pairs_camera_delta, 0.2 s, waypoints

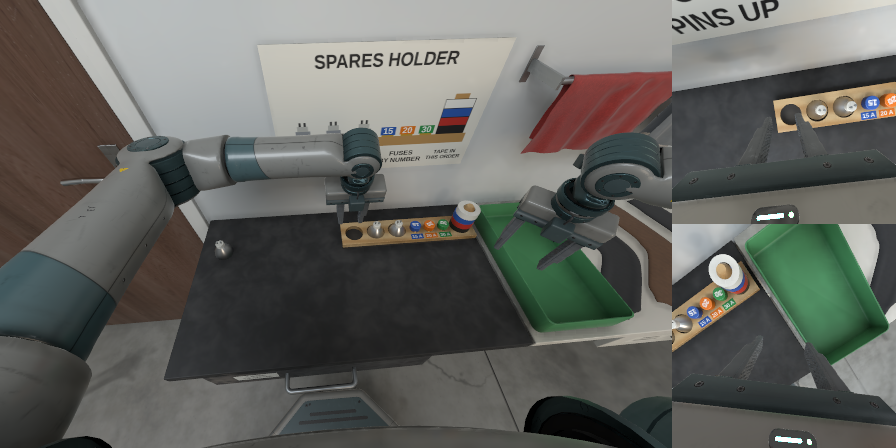R 407 63 566, 9 55 83, 80 46 -39, 78. L 39 -16 694, -2 42 91, 100 -6 5, 42. Base. Head -4 50. Camera 1423, 0 -64 -77

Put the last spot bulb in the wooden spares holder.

R: position x=+0 y=+0 z=+0 rotation rx=+0.1 ry=+0.4 rz=+0.3 | L: position x=-60 y=+8 z=-6 rotation rx=-0.2 ry=-0.2 rz=-0.1 | base forward=+1 left=+0 turn_left=+0.0 | head pan=+0.2 tilt=-0.5
